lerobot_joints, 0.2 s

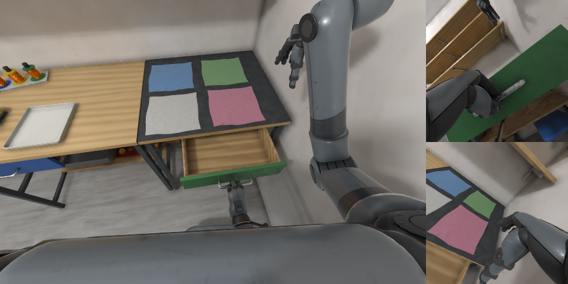R joints 34 25 -1 122 24 -115 23, 557 -253 1092, 0 0 -100, 100 0 0, 96, tips 17 -13 122, 29 106 123, 6 107 125, -18 107 121. L joints 5 0 -89 60 -78 -92 122, 334 -107 709, 75 8 -66, -65 -10 -75, 0, tips 17 -42 122, 24 -52 124, 6 -49 123, -13 -42 56. Torso joints 649. Base. Head -3 57. Camera 121 -5 1390, 54 -3 -84, -5 -100 0
{"right_j1.pos": 33.9, "right_j2.pos": 24.9, "right_j3.pos": -0.8, "right_j4.pos": 122.1, "right_j5.pos": 23.7, "right_j6.pos": -115.3, "right_j7.pos": 22.7, "right_grip.pos": 100, "right_thumb_x.pos": 16.8, "right_thumb_y.pos": -12.7, "right_thumb_z.pos": 121.9, "right_index_x.pos": 29.1, "right_index_y.pos": 106.0, "right_index_z.pos": 123.5, "right_middle_x.pos": 5.6, "right_middle_y.pos": 107.0, "right_middle_z.pos": 124.6, "right_ring_x.pos": -18.0, "right_ring_y.pos": 106.8, "right_ring_z.pos": 121.1, "left_j1.pos": 5.4, "left_j2.pos": 0.1, "left_j3.pos": -89.4, "left_j4.pos": 59.6, "left_j5.pos": -77.6, "left_j6.pos": -92.4, "left_j7.pos": 122.0, "left_grip.pos": 0, "left_thumb_x.pos": 16.6, "left_thumb_y.pos": -41.5, "left_thumb_z.pos": 122.3, "left_index_x.pos": 24.0, "left_index_y.pos": -52.1, "left_index_z.pos": 123.6, "left_middle_x.pos": 5.6, "left_middle_y.pos": -48.7, "left_middle_z.pos": 123.0, "left_ring_x.pos": -13.5, "left_ring_y.pos": -42.1, "left_ring_z.pos": 56.4, "t1.pos": 648.8, "forward.pos": 0.0, "left.pos": 0.0, "turn_left.pos": 0.0, "pan.pos": -2.9, "tilt.pos": 57.3}

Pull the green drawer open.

{"right_j1.pos": 33.9, "right_j2.pos": 24.9, "right_j3.pos": -0.9, "right_j4.pos": 122.3, "right_j5.pos": 23.7, "right_j6.pos": -115.4, "right_j7.pos": 22.7, "right_grip.pos": 100, "right_thumb_x.pos": 16.8, "right_thumb_y.pos": -12.7, "right_thumb_z.pos": 121.9, "right_index_x.pos": 29.1, "right_index_y.pos": 105.9, "right_index_z.pos": 123.5, "right_middle_x.pos": 5.6, "right_middle_y.pos": 107.0, "right_middle_z.pos": 124.6, "right_ring_x.pos": -18.0, "right_ring_y.pos": 106.8, "right_ring_z.pos": 121.1, "left_j1.pos": 4.7, "left_j2.pos": 0.2, "left_j3.pos": -89.9, "left_j4.pos": 60.2, "left_j5.pos": -78.0, "left_j6.pos": -93.1, "left_j7.pos": 121.7, "left_grip.pos": 0, "left_thumb_x.pos": 20.6, "left_thumb_y.pos": -67.9, "left_thumb_z.pos": 109.5, "left_index_x.pos": 23.0, "left_index_y.pos": -40.1, "left_index_z.pos": 118.3, "left_middle_x.pos": 5.6, "left_middle_y.pos": -37.7, "left_middle_z.pos": 116.1, "left_ring_x.pos": -13.3, "left_ring_y.pos": -41.7, "left_ring_z.pos": 57.1, "t1.pos": 649.1, "forward.pos": 0.0, "left.pos": 0.0, "turn_left.pos": 0.0, "pan.pos": -2.9, "tilt.pos": 57.3}
